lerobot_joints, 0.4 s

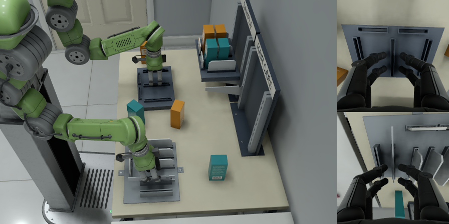R joints 12 -33 40 101 144 117 32, 399 -253 86, 23 0 -97, -13 99 -3, 22, tips 19 -19 147, 18 19 147, -18 19 147, -18 -19 147. L joints 5 -15 11 114 123 144 37, 358 222 63, 0 0 -100, -16 99 0, 28, tips 18 22 147, 18 -22 147, -18 -22 147, -18 22 147. Torso joints 808. Base. Camera 501 -847 1158, -5 63 -78, 100 7 -1
{"right_j1.pos": 11.9, "right_j2.pos": -33.3, "right_j3.pos": 40.4, "right_j4.pos": 100.8, "right_j5.pos": 143.6, "right_j6.pos": 116.6, "right_j7.pos": 32.2, "right_grip.pos": 17, "right_thumb_x.pos": 18.5, "right_thumb_y.pos": -18.6, "right_thumb_z.pos": 146.9, "right_index_x.pos": 18.4, "right_index_y.pos": 19.2, "right_index_z.pos": 146.5, "right_middle_x.pos": -18.4, "right_middle_y.pos": 19.1, "right_middle_z.pos": 147.0, "right_ring_x.pos": -18.4, "right_ring_y.pos": -19.1, "right_ring_z.pos": 146.6, "left_j1.pos": 5.2, "left_j2.pos": -15.0, "left_j3.pos": 11.2, "left_j4.pos": 114.3, "left_j5.pos": 123.4, "left_j6.pos": 143.8, "left_j7.pos": 37.0, "left_grip.pos": 22, "left_thumb_x.pos": 18.4, "left_thumb_y.pos": 22.3, "left_thumb_z.pos": 146.6, "left_index_x.pos": 18.4, "left_index_y.pos": -21.7, "left_index_z.pos": 146.7, "left_middle_x.pos": -18.4, "left_middle_y.pos": -21.7, "left_middle_z.pos": 146.7, "left_ring_x.pos": -18.4, "left_ring_y.pos": 21.8, "left_ring_z.pos": 146.7, "t1.pos": 807.7, "forward.pos": 0.0, "left.pos": 0.0, "turn_left.pos": 0.0}

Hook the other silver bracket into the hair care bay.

{"right_j1.pos": 11.6, "right_j2.pos": -32.9, "right_j3.pos": 38.7, "right_j4.pos": 100.4, "right_j5.pos": 144.8, "right_j6.pos": 114.0, "right_j7.pos": 33.8, "right_grip.pos": 9, "right_thumb_x.pos": 18.5, "right_thumb_y.pos": -12.6, "right_thumb_z.pos": 146.9, "right_index_x.pos": 18.4, "right_index_y.pos": 14.2, "right_index_z.pos": 146.5, "right_middle_x.pos": -18.4, "right_middle_y.pos": 13.1, "right_middle_z.pos": 147.0, "right_ring_x.pos": -18.4, "right_ring_y.pos": -14.1, "right_ring_z.pos": 146.6, "left_j1.pos": 5.2, "left_j2.pos": -15.0, "left_j3.pos": 11.2, "left_j4.pos": 114.3, "left_j5.pos": 123.4, "left_j6.pos": 143.8, "left_j7.pos": 37.0, "left_grip.pos": 22, "left_thumb_x.pos": 18.4, "left_thumb_y.pos": 22.2, "left_thumb_z.pos": 146.7, "left_index_x.pos": 18.4, "left_index_y.pos": -22.0, "left_index_z.pos": 147.0, "left_middle_x.pos": -18.4, "left_middle_y.pos": -22.0, "left_middle_z.pos": 147.0, "left_ring_x.pos": -18.4, "left_ring_y.pos": 22.0, "left_ring_z.pos": 147.0, "t1.pos": 807.7, "forward.pos": 0.1, "left.pos": 0.0, "turn_left.pos": 0.0}
